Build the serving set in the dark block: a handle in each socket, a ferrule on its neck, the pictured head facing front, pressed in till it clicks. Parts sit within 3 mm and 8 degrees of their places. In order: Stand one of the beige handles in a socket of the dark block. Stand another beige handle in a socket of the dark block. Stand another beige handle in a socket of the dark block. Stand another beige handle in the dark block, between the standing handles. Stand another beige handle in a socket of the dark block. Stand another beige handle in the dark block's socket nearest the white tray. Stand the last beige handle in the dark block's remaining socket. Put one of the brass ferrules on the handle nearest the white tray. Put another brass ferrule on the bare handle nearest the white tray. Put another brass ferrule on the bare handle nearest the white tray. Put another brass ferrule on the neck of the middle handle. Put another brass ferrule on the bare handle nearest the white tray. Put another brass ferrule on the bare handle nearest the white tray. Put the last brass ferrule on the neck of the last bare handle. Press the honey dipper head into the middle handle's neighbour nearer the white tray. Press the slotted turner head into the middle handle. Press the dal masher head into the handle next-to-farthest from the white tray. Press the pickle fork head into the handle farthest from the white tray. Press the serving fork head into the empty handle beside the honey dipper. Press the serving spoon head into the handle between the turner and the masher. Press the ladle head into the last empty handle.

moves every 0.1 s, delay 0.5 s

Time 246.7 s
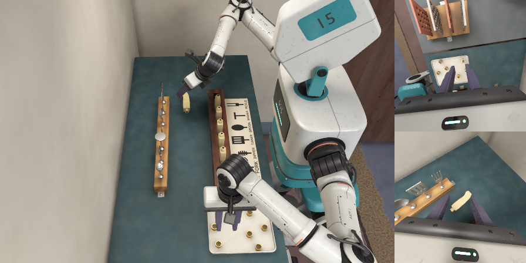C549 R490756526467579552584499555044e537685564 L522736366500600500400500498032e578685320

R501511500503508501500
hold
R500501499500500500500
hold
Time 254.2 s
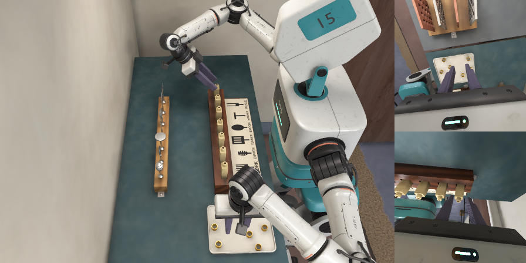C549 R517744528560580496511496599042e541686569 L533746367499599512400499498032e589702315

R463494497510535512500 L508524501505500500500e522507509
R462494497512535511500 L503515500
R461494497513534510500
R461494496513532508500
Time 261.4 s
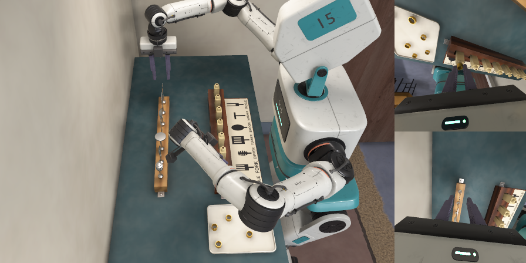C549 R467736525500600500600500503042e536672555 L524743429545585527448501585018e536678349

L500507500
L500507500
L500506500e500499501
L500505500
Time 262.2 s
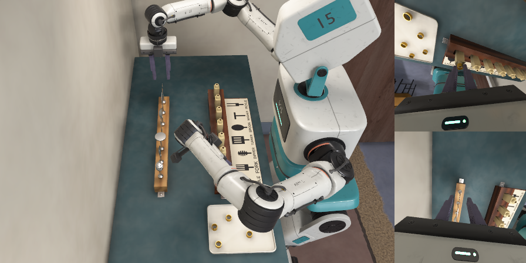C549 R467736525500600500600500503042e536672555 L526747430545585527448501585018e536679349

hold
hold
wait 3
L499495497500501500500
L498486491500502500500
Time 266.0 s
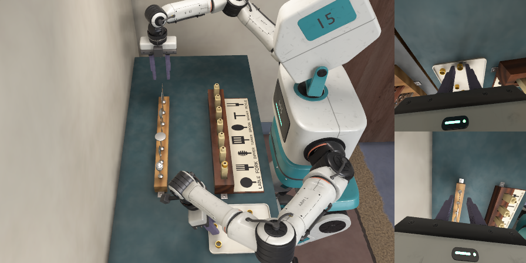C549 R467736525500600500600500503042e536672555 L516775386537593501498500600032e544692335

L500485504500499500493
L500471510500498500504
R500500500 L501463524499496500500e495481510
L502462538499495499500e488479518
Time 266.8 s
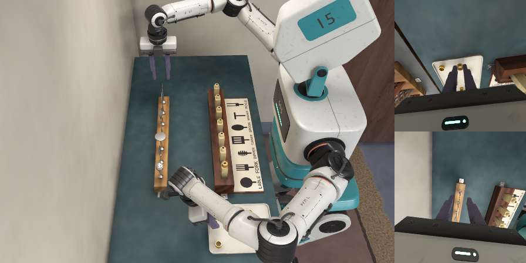C549 R467735525500600500600500503042e536672555 L517766389536593502495499600018e544687337

L503476554501492500500e485484532
L503479554501493500500e486486534
L503485551501494500500e487489534
L502492545501495500500e489492531
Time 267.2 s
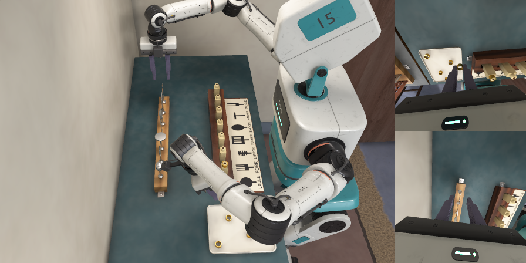C549 R467736525500600500600500503042e536672555 L518750412537593505485500599018e537679348

L501502531501497500500
L501509517501498500500
L500508506
hold
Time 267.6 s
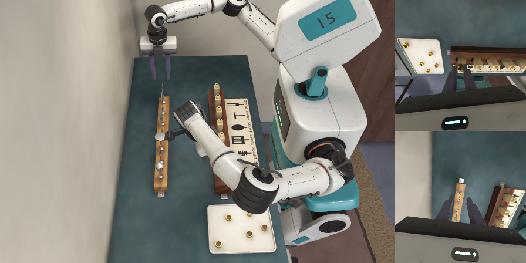C549 R467736525500600500600500503042e536672555 L520741433536593509476500597018e531672363

L500501500
hold
hold
hold
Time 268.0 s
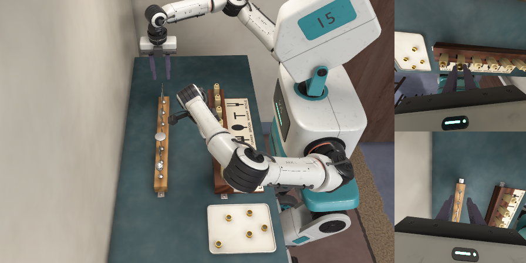C549 R467736525500600500600500503042e536672555 L521743445536593511472500596018e528672370

hold
L503500500
L506500501499500500500
L508500502
L508501503
L505502502
L503503501
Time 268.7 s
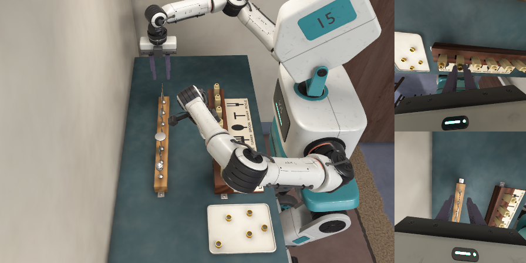C549 R467736525500600500600500503042e536672555 L521743445536593511472500596018e528672370

L502504501
L501505500
L500507500
L500507500
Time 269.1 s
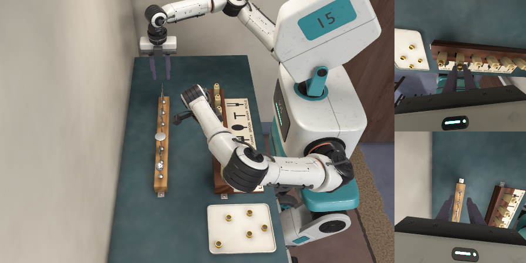C549 R467736525500600500600500503042e536672555 L524743446536593510472500596018e529672370

L500506500
L500505500
hold
hold
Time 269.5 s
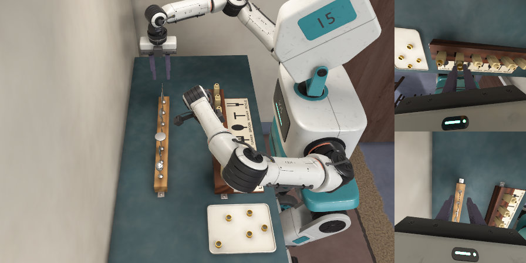C549 R467736525500600500600500503042e536672555 L525746446536593510472500596018e528673370

hold
hold
L500500500500500500514
hold
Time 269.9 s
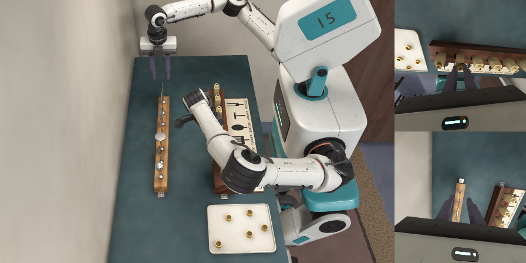C549 R467736525500600500600500503042e536672555 L525748446536593510472500596018e528674370

hold
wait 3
L500497499
L500484496499500501500
L501473489e512485492
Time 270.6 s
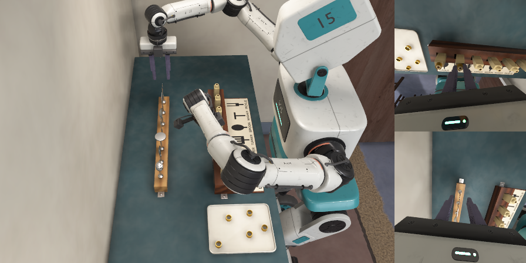C549 R467736525500600500600500503042e536672555 L525748446536593510472500596031e528674370

L503477471500500502500e519488475
L504489452499500503500e524497458
L504501442499500504500e527504452
L505509441499500504500e529509453
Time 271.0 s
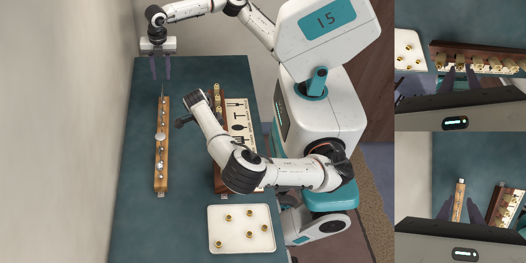C549 R467736525500600500600500503042e536672555 L525743444535593510472501596032e529672369

L505516443498500504500e530514456
L504522445498500504500e530518460
L504531451498500504500e527522466
L504539458498500504500e523524472
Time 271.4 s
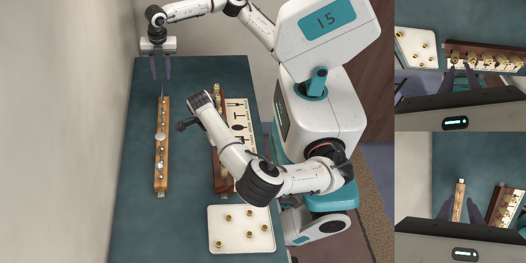C549 R467735525500600500600500503042e536672555 L526739427531595509472500596032e538670353

L502544471498501503500e514522481
L501544482498501503500
L501535492
L500523497499500501500
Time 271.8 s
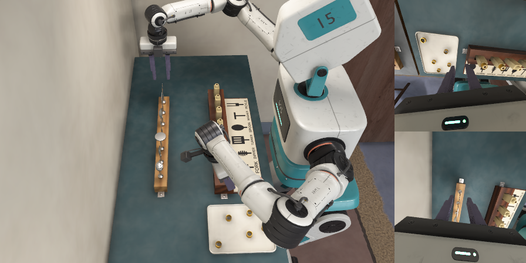C549 R467736525500600500600500503042e536672555 L527749403524597508471499596032e551678335

L499512499
L500504500
hold
hold
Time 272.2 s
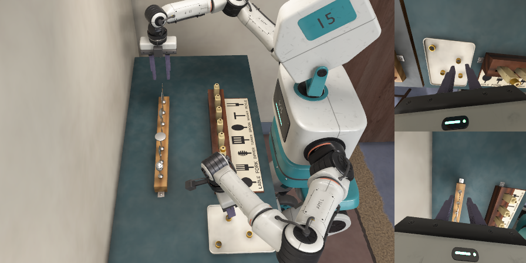C549 R467736525500600500600500503042e536672555 L528767394521598506472500596032e555687329

hold
L500506500500499501500
L501512499
L501513498
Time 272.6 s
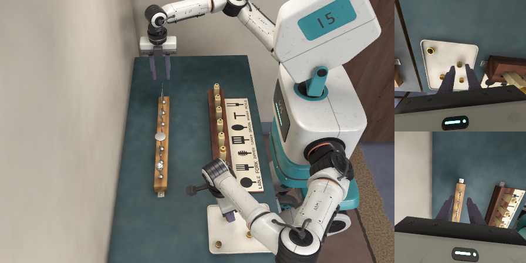C549 R467736525500600500600500503042e536672555 L528770394520598506472500596032e554688329

L500510499
hold
L500501500
hold
hold
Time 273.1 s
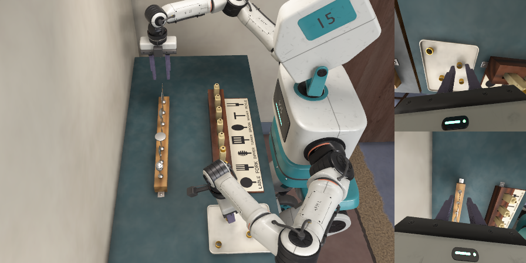C549 R467736525500600500600500503042e536672555 L528774394520598506471500596032e554689328

L500500500500500500481
hold
hold
hold
hold
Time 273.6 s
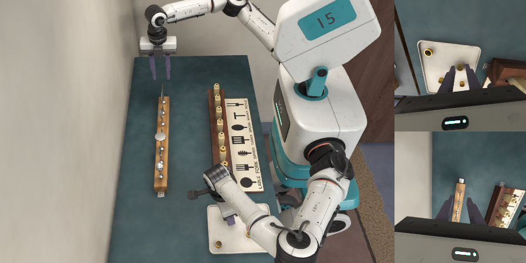C549 R467736525500600500600500503042e536672555 L528775394519598506471500596032e554690328

hold
L500491501500500500493
L500475502500499500504e504487502
L498461508500498500500
L497453518500497500500
L496454529500495499500
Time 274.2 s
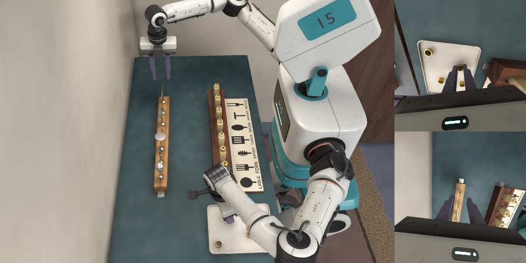C549 R467736525500600500600500503042e536672555 L528775394519598506471500596018e554690328

L495460539500495499500e480472527
L494468548500495500500e476471534
L493474553500494500500e474475538
L492480555501493500500e475479541
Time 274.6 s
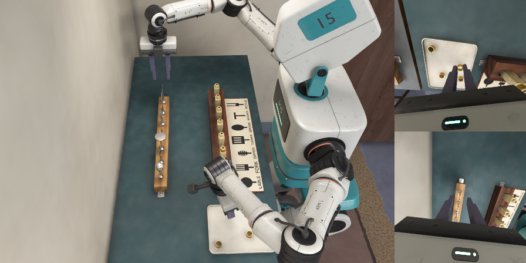C549 R467735525500600500600500503042e536672555 L528763396519598507469500595018e554683330

L492485556501494500500e476483543
L492489557501494500500e478486546
L492491558501494500500e480489548
L491495555501495500500e483493546
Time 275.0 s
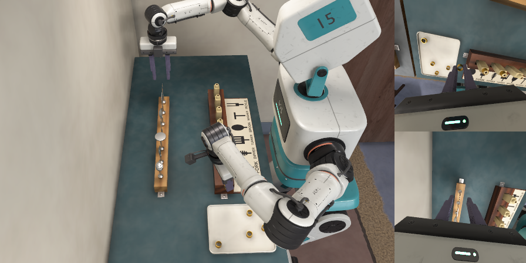C549 R467736525500600500600500503042e536672555 L526745417519598507461501592018e544671345

L492501550501496500500e486497543
L494508538501497501500
L496513523501498501500
L498512510
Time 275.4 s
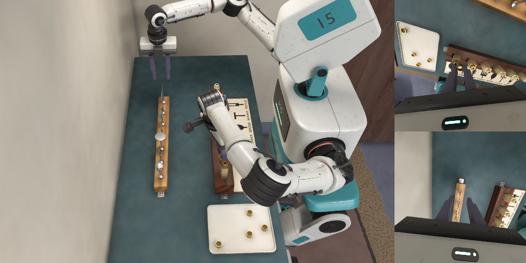C549 R467736525500600500600500503042e536672555 L523739442519598509452501588018e535664366

L499506503501499500500
hold
hold
hold
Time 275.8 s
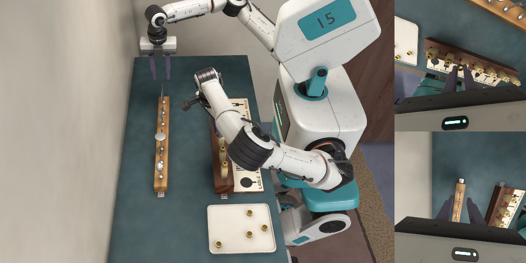C549 R467736525500600500600500503042e536672555 L521741459518598510449501586018e530664381

hold
hold
hold
L502500502
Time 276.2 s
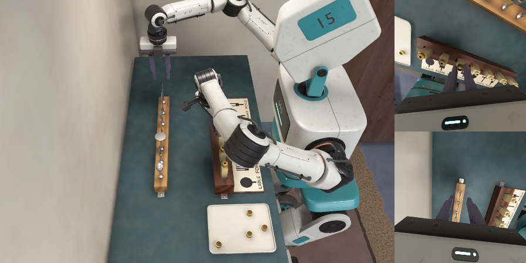C549 R467736525500600500600500503042e536672555 L521743460518598511448500585018e530665382

L505501504
L507501504
L507501504
L506502503
L504503502
L501504501
L500506501
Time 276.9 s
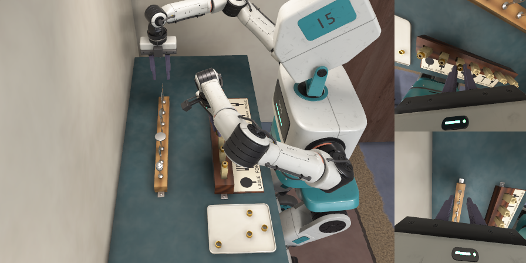C549 R467736525500600500600500503042e536672555 L522744461518598511448500585018e530665382

L500507500
L500507500
L500506500
L500505500
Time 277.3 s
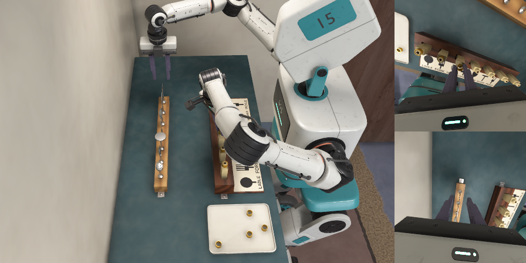C549 R467736525500600500600500503042e536672555 L524745462518598511448500585018e530665383

hold
hold
hold
hold
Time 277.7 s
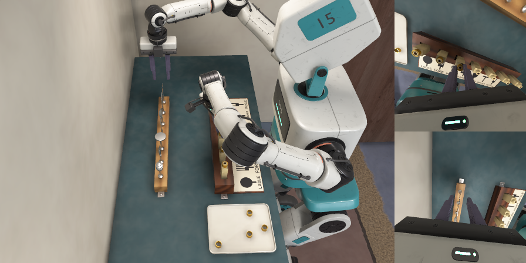C549 R467736525500600500600500503042e536672555 L524747462518598511448500585018e529666383

L500500500500500500514
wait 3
L500497499
L501484495
L504472487e511488485
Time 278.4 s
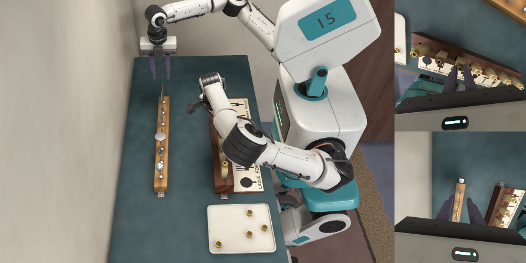C549 R467736525500600500600500503042e536672555 L524748462518598511448500585018e529666383

L509475468501500499500e516489466
L513486450502500498500e519497449
L515496441502500497500e522506442
L516502440501500497500e525512442
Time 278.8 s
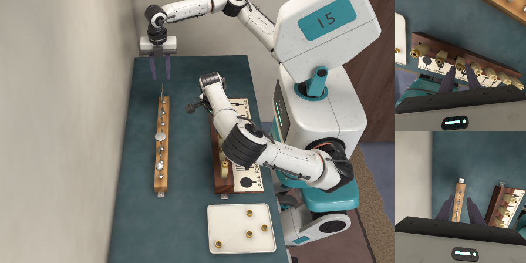C549 R467736525500600500600500503042e536672555 L524747462518598511448500585032e529665382

L516505440501500496500e528517444
L516507440501501496500e531521447
L516508440501501497500e535526450
L516510440501500497500e539529454
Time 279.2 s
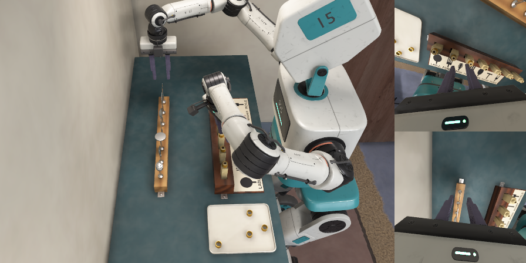C549 R467736525500600500600500503042e536672555 L528738446519597513448499585032e537664362

L516513441501500496500e541533459
L515518443501500496500e541536466
L514527446500500496500e540538472
L513534451500501497500e537537479
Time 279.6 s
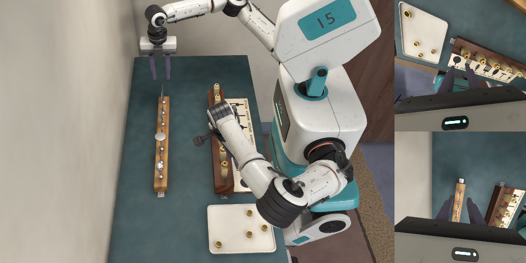C549 R467736525500600500600500503042e536672555 L534741420524596516448499585032e551673338

L510541463500501497500e528531486
L506544475e516523493
L503537487499500499500e507513497
L501526495
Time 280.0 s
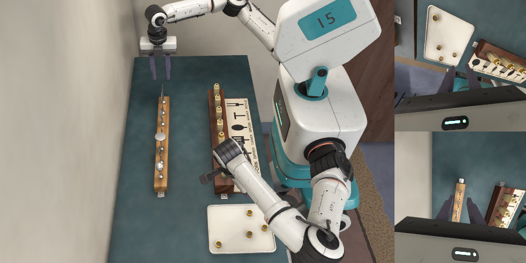C549 R467736525500600500600500503042e536672555 L541749392529594519447499585032e569689321

L500513498
hold
L500500500500500500500
hold
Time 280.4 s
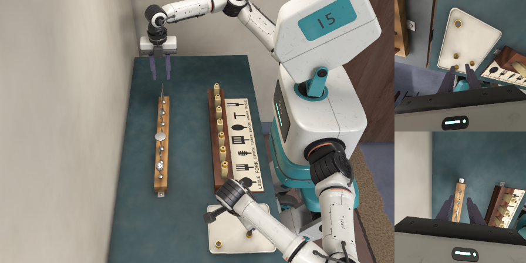C549 R467735525500600500600500503042e536672555 L544766381532593520448499585032e578699317

hold
L500507499
L501513498
L501513498
L500510500499500500500
hold
